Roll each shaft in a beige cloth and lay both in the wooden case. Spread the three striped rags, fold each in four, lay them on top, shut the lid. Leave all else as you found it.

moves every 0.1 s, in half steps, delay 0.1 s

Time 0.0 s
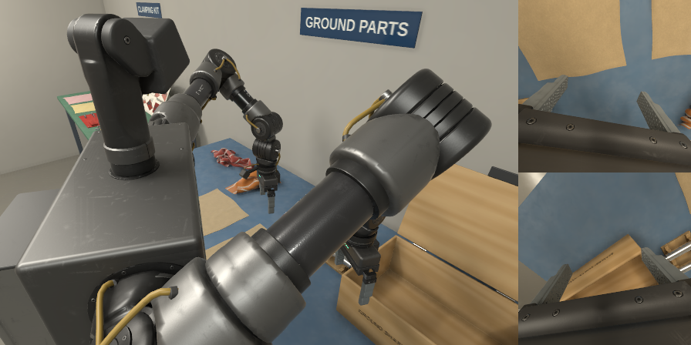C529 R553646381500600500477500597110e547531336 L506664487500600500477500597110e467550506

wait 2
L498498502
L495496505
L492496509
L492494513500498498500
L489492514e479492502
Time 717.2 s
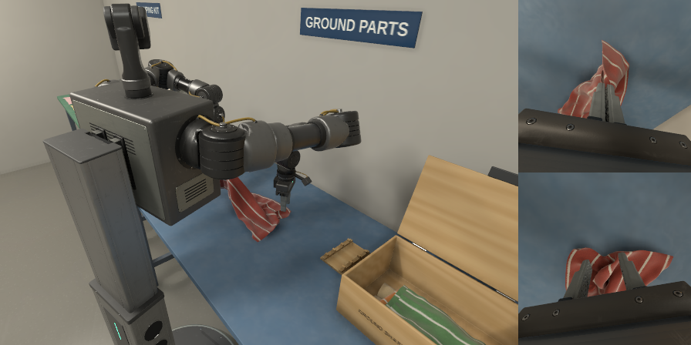C529 R524680502500600500466500406043e559582461 L461658550512599490562500578002e400568581

R477544506500498500500
R481542505
R487538504e485522514
R491534503
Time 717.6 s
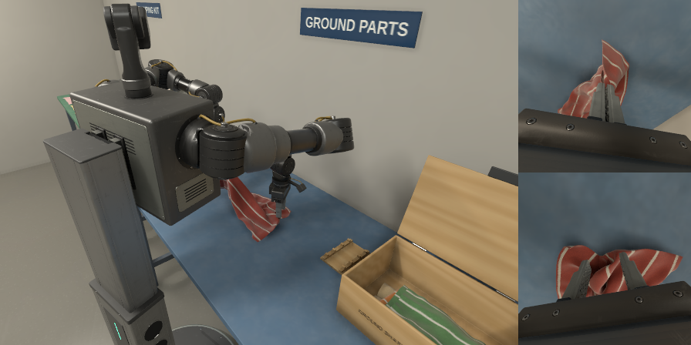C529 R520688504500600500467500406046e556589464 L461658550512599490562500578002e400568581

R494536501
R494534501
R496530501
R498522502
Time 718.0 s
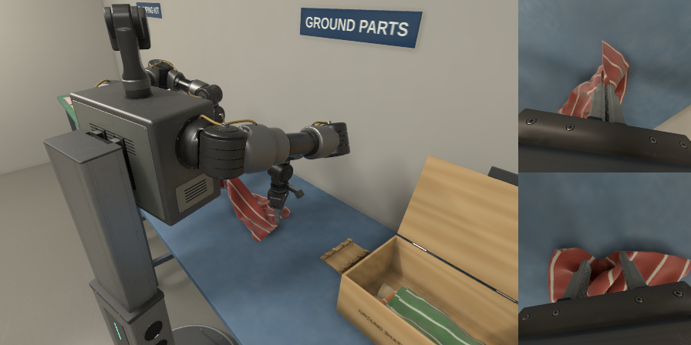C529 R519695504500600500467500406046e554593466 L461658550512599490562500578002e400568581

R500516500
R500508500
R500506498500500500508
hold
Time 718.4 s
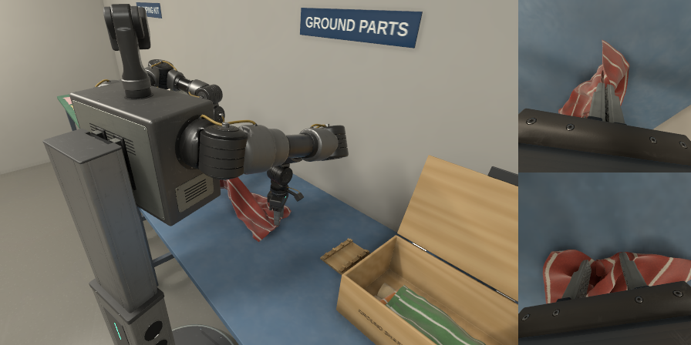C529 R519697504500600500467500406046e553595466 L461658550512599490562500578002e400568581

hold
hold
R500504498500500500508
hold
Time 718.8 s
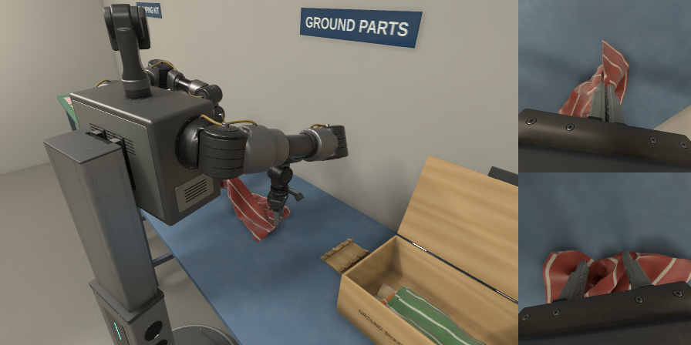C529 R519697504500600500467500406060e553595466 L461658550512599490562500578002e400568581

R500504498500500498508
hold
R500504498500500500509
hold
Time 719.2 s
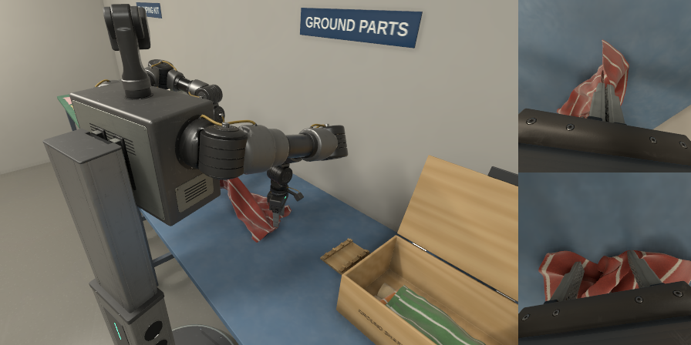C529 R519697504500600499467499406076e553595466 L461658550512599490562500578002e400568581

R500504498502500500508
hold
R500504498500500498508
hold
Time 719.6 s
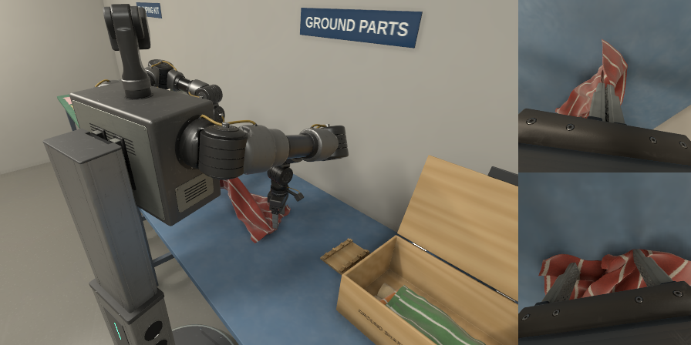C529 R519697504500600500467500406093e553595466 L461658550512599490562500578002e400568581

R500504498500500498508
hold
R500504498502500500507
hold
